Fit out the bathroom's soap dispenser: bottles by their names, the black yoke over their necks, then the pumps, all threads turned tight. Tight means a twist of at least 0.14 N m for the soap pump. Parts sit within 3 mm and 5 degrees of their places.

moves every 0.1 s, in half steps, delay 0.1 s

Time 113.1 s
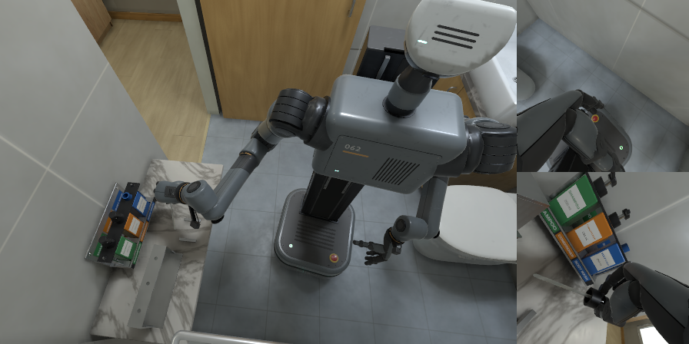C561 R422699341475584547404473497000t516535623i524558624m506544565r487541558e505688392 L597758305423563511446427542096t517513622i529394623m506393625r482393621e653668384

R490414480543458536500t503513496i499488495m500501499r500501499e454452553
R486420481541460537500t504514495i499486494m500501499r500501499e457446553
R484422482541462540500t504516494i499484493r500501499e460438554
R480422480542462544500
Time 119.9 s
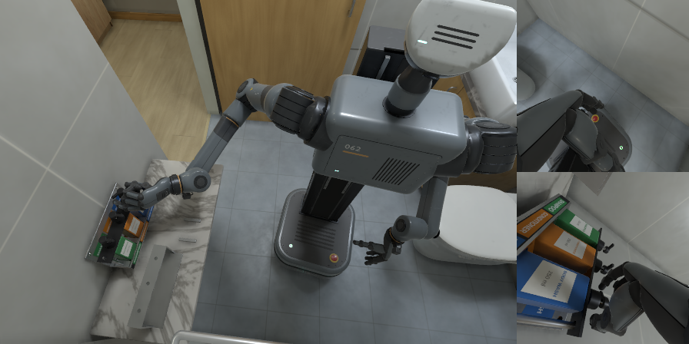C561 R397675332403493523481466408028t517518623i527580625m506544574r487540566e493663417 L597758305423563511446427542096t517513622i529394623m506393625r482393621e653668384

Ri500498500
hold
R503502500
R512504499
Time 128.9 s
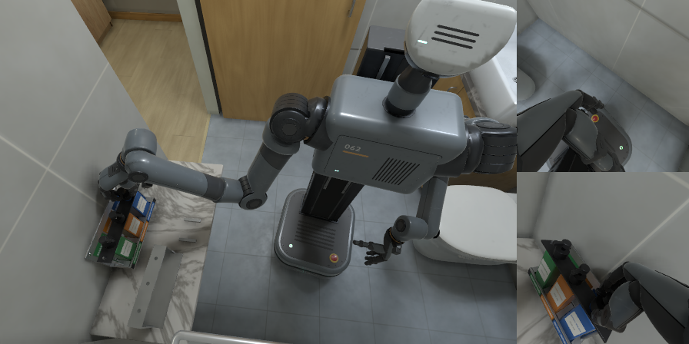C561 R396677331489599498408489463024t517525623i525565625m506566625r486543557e491688338 L597758305423563511446427542096t517513622i529394623m506393625r482393621e653668383

R500502503499418498500
R498502504500418500500
R498500504500416500500e440472578
R498500504500426497500e448472599
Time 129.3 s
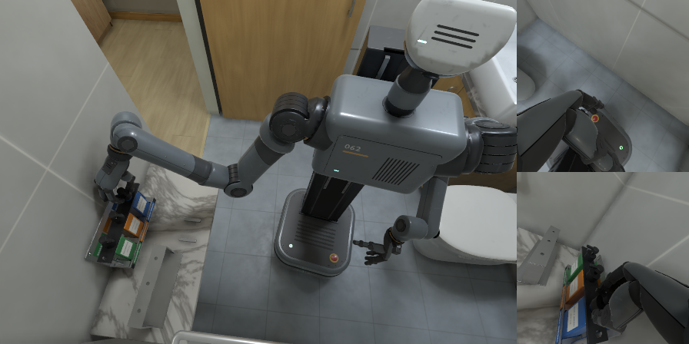C561 R396677331493599493440490421024t517525623i525565625m506566625r486543557e480684347 L597758305423563511446427542096t517513622i529394623m506393625r482393621e653668383

R499502506500444497500e459470591
R500506503499464498500e476478562
R501508502e491488539
R500508500t500508498i500496499m500496498e499496523
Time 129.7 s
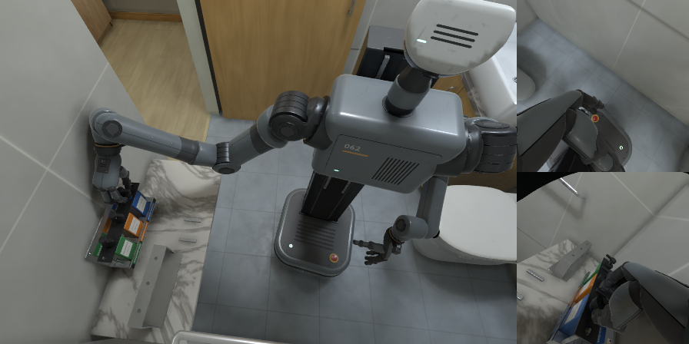C561 R396677332498600491484491402024t517525623i525565625m506566625r486543557e471679364 L597758305423563511446427542096t517513622i529394623m506393625r482393621e653668384

R500504500t500499500i500499500m500499500e500498520
Ri500501500m500501500e498496518
R498502501t500499500i500502500m500502500
R501494502496498508500t500499500i500502500m500502500e505500528
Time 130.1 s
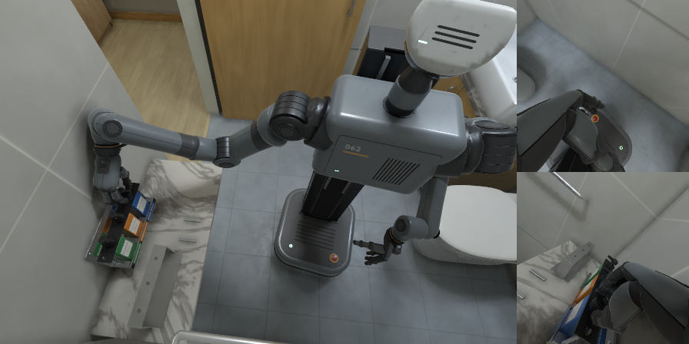C561 R396678332498600491488491401027t517523623i525566625m506567625r486543557e471678369 L597758305423563511446427542096t517513622i529394623m506393625r482393621e653668384

R506482498489494523500t500497500i500503500m500502500e521508549
R514472495481490538500t500492500i501509500m500508500r500499504e536516558
R524464492476488549500t500488500i501514500m500513500r500498506e554530538
R532472487479490542500t500488500i501514500m500514500r500498507
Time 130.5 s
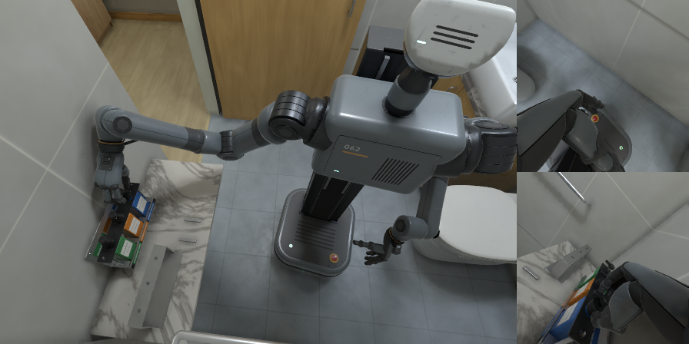C561 R396675332487598485492484402032t517521623i526569625m506570625r486543557e476680378 L597758305423563511446427542096t517513622i529394623m506393625r482393621e653668384

R536488474489494523500r500499505
R530500459r500500504
R514504448t500499500
R491504447
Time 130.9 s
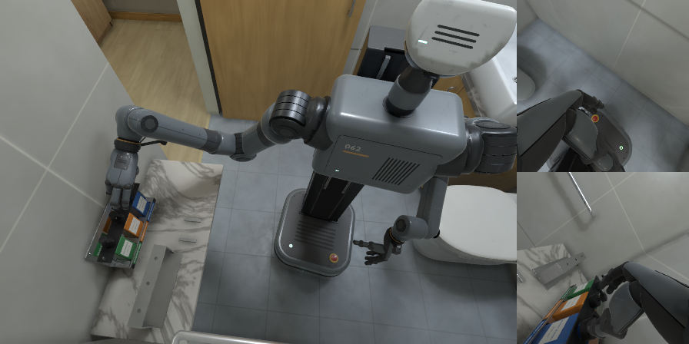C561 R403670326465590473504472404060t517509623i527584625m506585625r487540565e484685378 L597758305423563511446427542096t517513622i529394623m506393625r482393621e653668384

R471504452
R453502469498500501500
R444502494
R448502520
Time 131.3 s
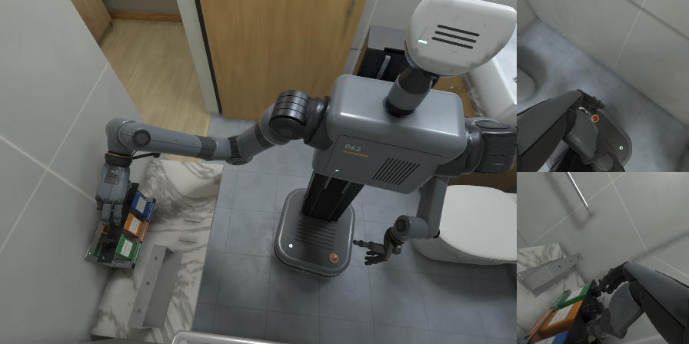C561 R398670316466590473504472404061t517507624i527585625m506585625r487541566e479683374 L597758305423563511446427542096t517513622i529394623m506393625r482393621e653668384

R460502541t499501500
R482504554500500500500
R506504560
R531504549t499497500
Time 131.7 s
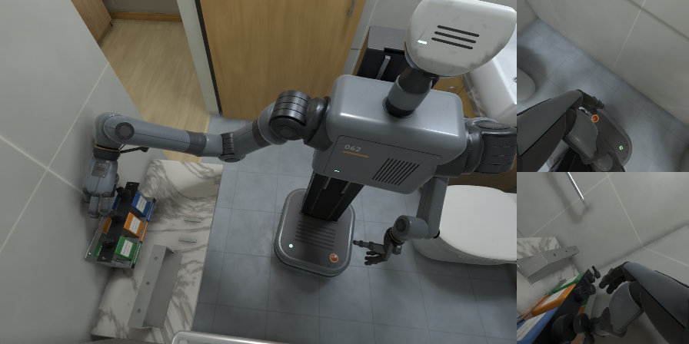C561 R390670323466590472504472404057t517511624i527585625m506585625r487541566e475680376 L597758305423563511446427542096t517513622i529394623m506393625r482393621e653668384

R548504529t500496500e535522512
R557504504e538524502
R554504479t501497500e534522495
R538504458
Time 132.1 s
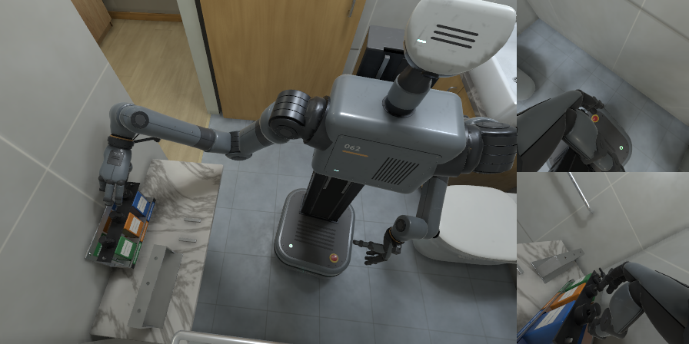C561 R398670330465590472504472404060t515508624i527585625m506585625r487541566e482684379 L597758305423563511446427542096t517513622i529394623m506393625r482393621e653668383

R518502446
R492502444t502501500
R469502451t502503500
R452504471t501504500
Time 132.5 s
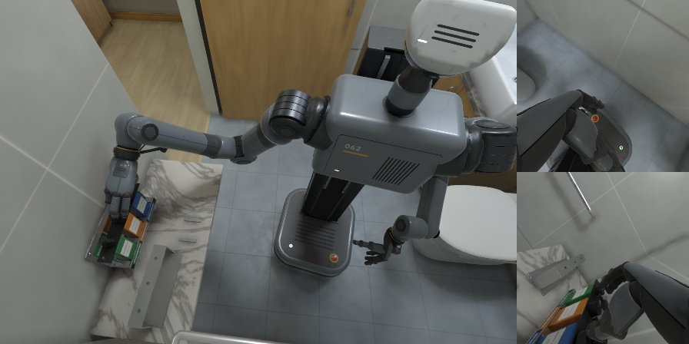C561 R403671321465590472504472404064t516504623i527585625m506585625r487541566e484685375 L597758305423563511446427542096t517513622i529394623m506393625r482393621e653668383

R444502494t501505500
R448502520t499504500
R463502544t499503500
R484502556
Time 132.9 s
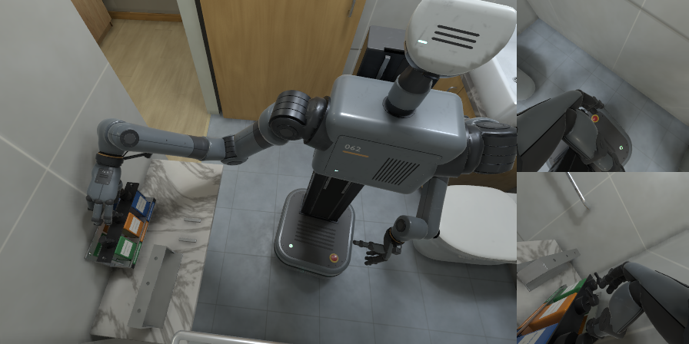C561 R392671317466590472504472404059t519510623i527585625m506585625r487541566e476681373 L597758305423563511446427542096t517513622i529394623m506393625r482393621e653668384

R508504559t498498500
R529504548t499496500e526516516
R550504528
R555504505t500496500
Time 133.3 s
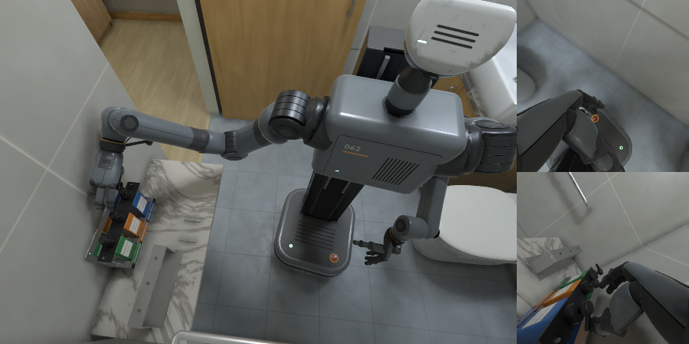C561 R393671329466590472504472404057t516512623i527585625m506585625r487541566e478681377 L597758305423563511446427542096t517513622i529394623m506393625r482393621e653668384

R550504484t500496500
R536502474t501498500
R520502476
R506502488
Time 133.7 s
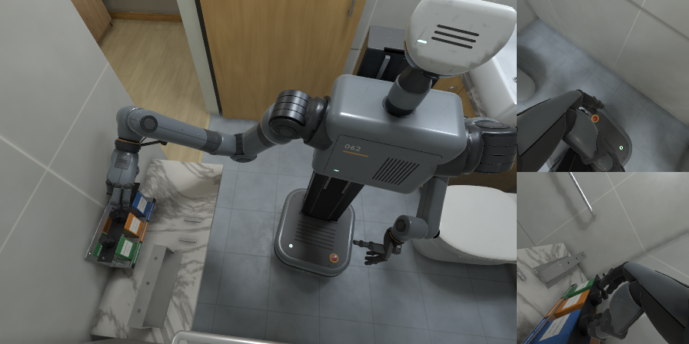C561 R403671327465590472504472404062t515506623i527585625m506585625r487541566e485686378 L597758305423563511446427542096t517513622i529394623m506393625r482393621e653668383

R498498504
R489498515503504490500m500499500
R481502521509510479500t501508500i500497500m500496499r500500499
R474508519514516468500t501516500i499493500m500492499r500500497
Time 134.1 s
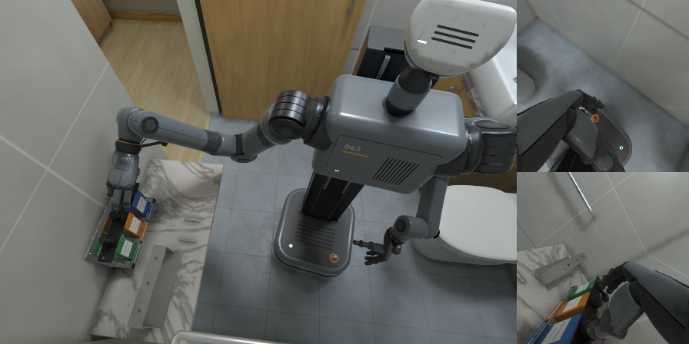C561 R403671327467591473502473404062t517507623i527585625m506585625r487541566e484685378 L597758305423563511446427542096t517513622i529394623m506393625r482393621e653668384

R471512514516520461500t500502500i500499500m500498500r500500501
R474512511516518464500t500502500i500496500m500496501
R480510507512512472500t500501500i500498500m500499500r500500502e464464516
R489506505507508483500t501512499i499493499m500495499r500500498e478472524
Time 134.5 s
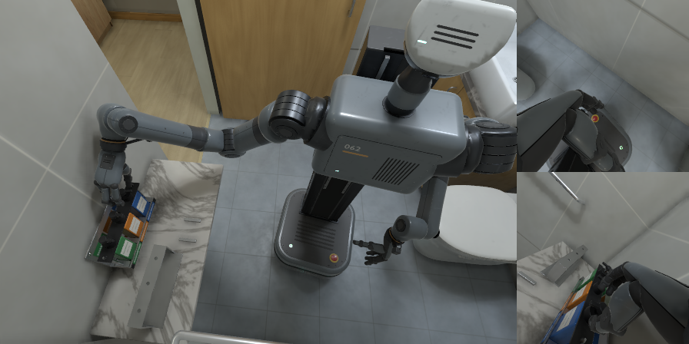C561 R398673331490599487484485402050t517514624i527581625m506580625r487540566e474678379 L597758305423563511446427542096t517513622i529394623m506393625r482393621e653668384

R494504505504506492500t500503500i500497500m500497500r500499500
Rt500506499i500495499m500495499r500500499
R500502500500500500500t499496500i500500501m500500501r500500501
Ri500501500
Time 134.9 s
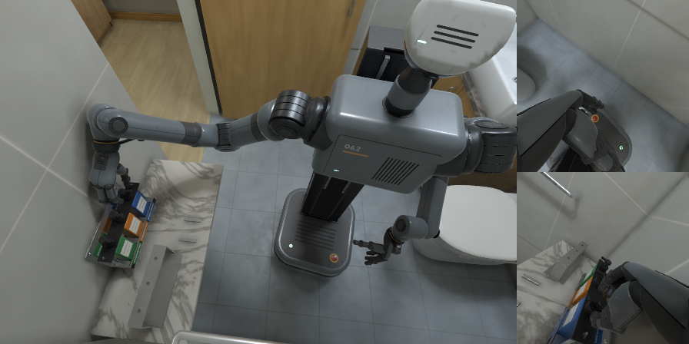C561 R396674332498600491479491403037t517521623i526575624m506575624r487540566e472675382 L597758305423563511446427542096t517513622i529394623m506393625r482393621e653668384

R500502500
hold
hold
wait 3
R500512500t500501500i500499500m500499499
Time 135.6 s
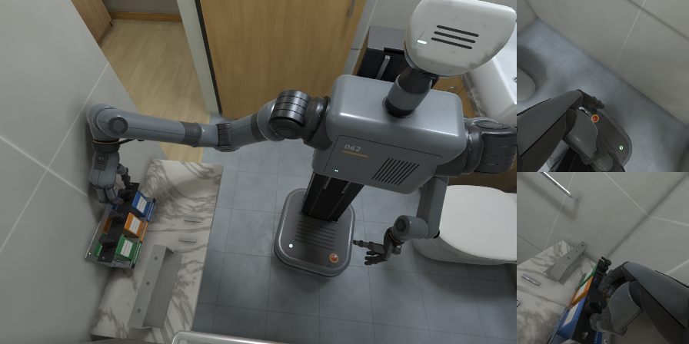C561 R396674332498600491479491403041t517518623i526576624m506576625r487540567e472675382 L597758305423563511446427542096t517513622i529394623m506393625r482393621e653668384

R499524498t500503500i500498500m500496499
R499530498499500498500t500508500i499492500m500491500
R500528500t500511500i499489500m500489500
R500520500t500503500i500499500m500499500
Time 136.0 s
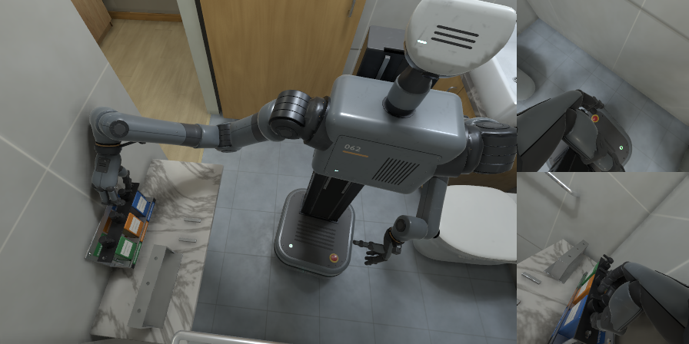C561 R396677332498600490479490403034t517521623i526573625m506571624r487540567e473676381 L597758305423563511446427542096t517513622i529394623m506393625r482393621e653668384

Rt501510498i500498499m500498498r500500498
Rt502521493i500493497m500493496r500500497
R499504498502502499500t503526491i499488496m500488495r500500497
R499502498499514498500t503523492r500500497
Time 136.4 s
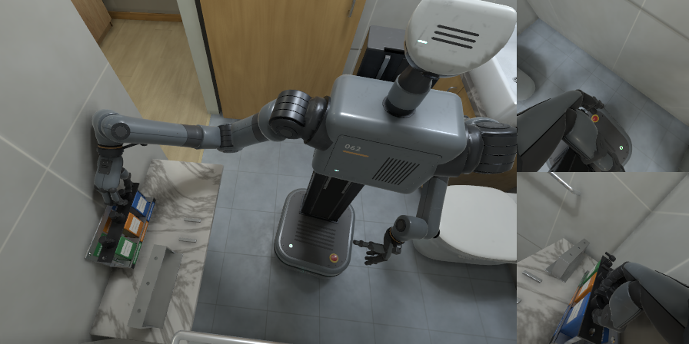C561 R396679332498600490479490403025t517527623i526569624m506568624r487540565e474676382 L597758305423563511446427542096t517513622i529394623m506393625r482393621e653668384

R500502497500530500500t503524492i499486497m500486496r500500497
R502502499500550500500r500500497
R502502499500564500500m500486495r500500497
R500502497500570500500t503525491
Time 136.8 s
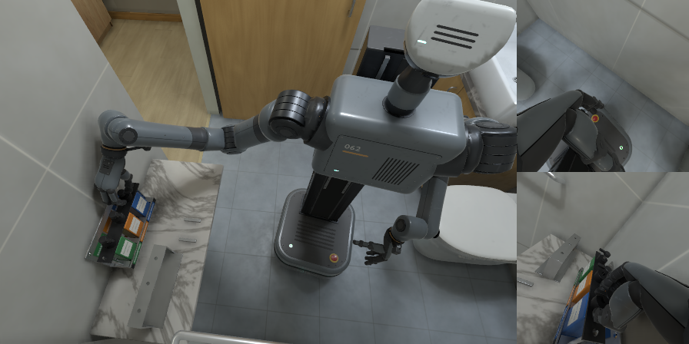C561 R396679332497600491459491409023t516528623i525568624m506567624r487540561e477680382 L597758305423563511446427542096t517513622i529394623m506393625r482393621e653668384

R499502496500568500500m500487495r500501497
R499502496498556501500
R500502497500540503500
R500502497501522502500t504524492i499488496m500488495r500501499
